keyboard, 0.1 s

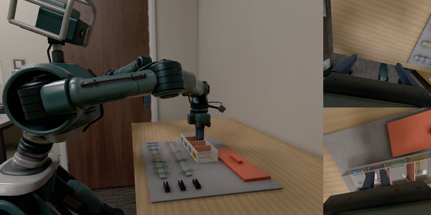R 144 277 817, 1 100 0, 15 -1 -99, 15. L -84 160 1082, 0 100 0, 16 0 -99, 110. Base. Camera 305, 0 16 99, 100 2 0

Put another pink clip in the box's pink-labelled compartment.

R> a7 r14 s5 z7
